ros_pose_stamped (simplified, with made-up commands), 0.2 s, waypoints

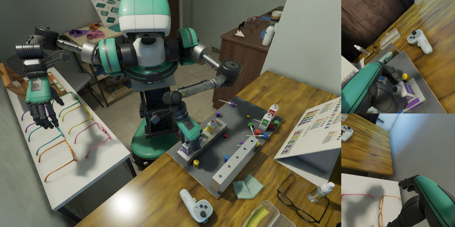R 444 -398 277, 0 0 -100, 100 0 0, 96, tips 15 -12 123, 21 106 124, 4 106 125, -13 107 122, -28 104 102. L 588 66 97, -3 1 -100, -87 -49 3, 32, tips 15 -20 124, 24 -67 126, 7 -67 126, -10 -43 56, -22 -42 50. Base. Camera 987 -66 706, -70 12 -70, 22 97 -5
right_pose: {position: {x: 0.4436, y: -0.3982, z: 0.2768}, orientation: {x: -0.707, y: -0.707, z: 0.000, w: 0.000}}
right_gripper: {position: 0.0960}
right_thumb: {thumb_x: 0.0150, thumb_y: -0.0120, thumb_z: 0.1231}
right_index: {index_x: 0.0211, index_y: 0.1056, index_z: 0.1242}
right_middle: {middle_x: 0.0040, middle_y: 0.1063, middle_z: 0.1253}
right_ring: {ring_x: -0.0125, ring_y: 0.1067, ring_z: 0.1216}
right_little: {little_x: -0.0281, little_y: 0.1044, little_z: 0.1022}
left_pose: {position: {x: 0.5880, y: 0.0660, z: 0.0965}, orientation: {x: 0.863, y: -0.505, z: -0.016, w: 0.006}}
left_gripper: {position: 0.0323}
left_thumb: {thumb_x: 0.0154, thumb_y: -0.0199, thumb_z: 0.1244}
left_index: {index_x: 0.0238, index_y: -0.0673, index_z: 0.1256}
left_middle: {middle_x: 0.0065, middle_y: -0.0671, middle_z: 0.1259}
left_ring: {ring_x: -0.0100, ring_y: -0.0432, ring_z: 0.0558}
left_little: {little_x: -0.0219, little_y: -0.0420, little_z: 0.0504}
base: {forward: 0.0000, left: 0.0000, turn_left: 0.000}

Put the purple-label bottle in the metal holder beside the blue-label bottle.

right_pose: {position: {x: 0.4436, y: -0.3983, z: 0.2768}, orientation: {x: -0.707, y: -0.707, z: 0.000, w: 0.000}}
left_pose: {position: {x: 0.5881, y: 0.0675, z: 0.1166}, orientation: {x: 0.863, y: -0.505, z: -0.016, w: 0.006}}
left_gripper: {position: 0.0358}
left_thumb: {thumb_x: 0.0154, thumb_y: -0.0183, thumb_z: 0.1244}
left_index: {index_x: 0.0237, index_y: -0.0703, index_z: 0.1257}
left_middle: {middle_x: 0.0065, middle_y: -0.0696, middle_z: 0.1259}
left_ring: {ring_x: -0.0101, ring_y: -0.0435, ring_z: 0.0557}
left_little: {little_x: -0.0216, little_y: -0.0421, little_z: 0.0503}
base: {forward: -0.0001, left: 0.0000, turn_left: 0.000}
